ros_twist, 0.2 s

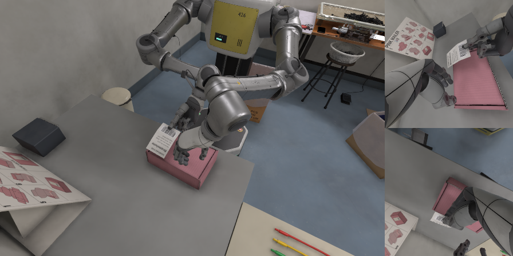R 731 11 951, 96 -22 -18, -19 1 -98, 0, tips 17 43 134, 19 55 136, 7 49 68, -11 46 60. L 805 140 957, -8 15 -99, -37 91 17, 32, tips 15 -27 135, 25 -75 136, 6 -75 135, -11 -75 132. Base. Camera 1143 269 1484, -62 -26 -74, -45 89 6

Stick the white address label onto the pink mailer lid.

right_twist: {linear: {x: -0.051, y: 0.187, z: -0.001}, angular: {x: -0.01, y: 0.08, z: -0.05}}
right_gripper: {position: 0.000}
right_thumb: {thumb_x: 0.000, thumb_y: 0.000, thumb_z: 0.000}
right_index: {index_x: 0.000, index_y: 0.000, index_z: 0.000}
right_middle: {middle_x: 0.000, middle_y: 0.000, middle_z: 0.000}
right_ring: {ring_x: 0.000, ring_y: 0.000, ring_z: 0.000}
left_twist: {linear: {x: 0.006, y: 0.002, z: 0.003}, angular: {x: 0.00, y: 0.00, z: 0.00}}
left_gripper: {position: 0.032}
left_thumb: {thumb_x: 0.000, thumb_y: 0.000, thumb_z: 0.000}
left_index: {index_x: 0.000, index_y: 0.000, index_z: 0.000}
left_middle: {middle_x: 0.000, middle_y: 0.000, middle_z: 0.000}
left_ring: {ring_x: 0.000, ring_y: 0.000, ring_z: 0.000}
cmd_vel: {linear: {x: 0.000, y: 0.000}, angular: {z: 0.00}}
